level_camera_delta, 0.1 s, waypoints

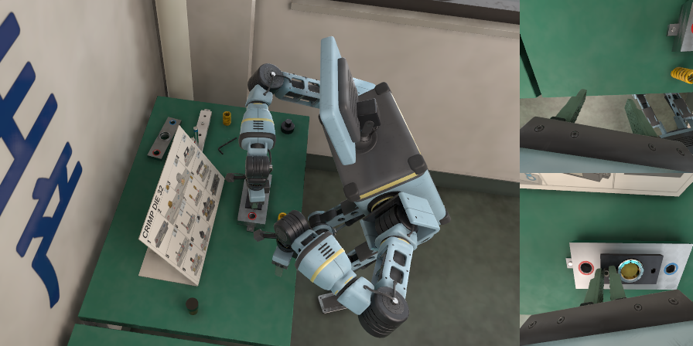R 63 1354 850, 0 100 0, -11 0 99, 11. L 150 1284 601, 1 100 -1, 39 1 92, 70. Base. Camera 2260, 5 81 58, 100 -6 0

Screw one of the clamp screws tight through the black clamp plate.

R499499500500608501489 L499501500 B500500500
